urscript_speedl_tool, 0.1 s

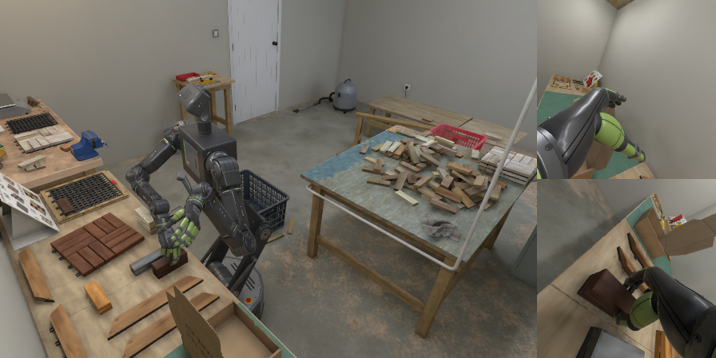R -409 1069 1045, -22 95 -21, 69 0 -72, 45, tips 15 17 124, 24 77 125, 6 77 125, -10 40 66, -22 39 60. L -303 713 792, -64 35 -69, -59 34 73, 96, tips 15 12 123, 21 -106 124, 4 -106 125, -13 -107 122, -28 -104 102. Base. Camera 1126, 1 54 84, 100 -1 0

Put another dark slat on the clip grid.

speedl(in_tool([0.000, 0.000, 0.000, 0.00, 0.00, 0.00]), a=5) # right
rq_move(185) # right
set_thumb([0.016, 0.137, -0.065]) # right
set_index([-0.007, -0.076, -0.020]) # right
set_middle([-0.007, -0.071, -0.026]) # right
set_ring([0.000, 0.000, 0.000]) # right
set_little([0.000, 0.000, 0.000]) # right
speedl(in_tool([0.000, 0.000, 0.000, 0.00, 0.00, 0.00]), a=5) # left
rq_move(0) # left
set_thumb([0.000, 0.000, 0.000]) # left
set_index([0.000, 0.000, 0.000]) # left
set_middle([0.000, 0.000, 0.000]) # left
set_ring([0.000, 0.000, 0.000]) # left
set_little([0.000, 0.000, 0.000]) # left
set_base([0.000, 0.000, 0.00])
